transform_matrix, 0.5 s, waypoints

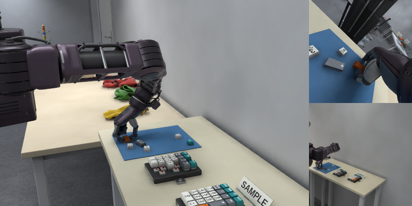R 408 45 1, 0 0 -100, -98 20 0, 6, tips 14 25 90, 15 51 92, 6 37 58, -8 34 52, -18 34 47. Base. Camera -20 -859 428, 50 82 -29, 85 -53 -4
matrix: -0.202 -0.979 -0.003 0.408 -0.979 0.202 -0.002 0.045 0.003 0.003 -1.000 0.001; gripper: 0.006; thumb: 0.014 0.025 0.090; index: 0.015 0.051 0.092; middle: 0.006 0.037 0.058; ring: -0.008 0.034 0.052; little: -0.018 0.034 0.047
base: 0.000 0.000 0.000

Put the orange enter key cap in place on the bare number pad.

matrix: -0.300 -0.954 0.001 0.406 -0.954 0.300 -0.003 0.028 0.002 -0.002 -1.000 0.041; gripper: 0.000; thumb: 0.015 0.032 0.088; index: 0.016 0.044 0.089; middle: 0.006 0.037 0.055; ring: -0.008 0.034 0.049; little: -0.018 0.034 0.044
base: 0.001 -0.001 0.000
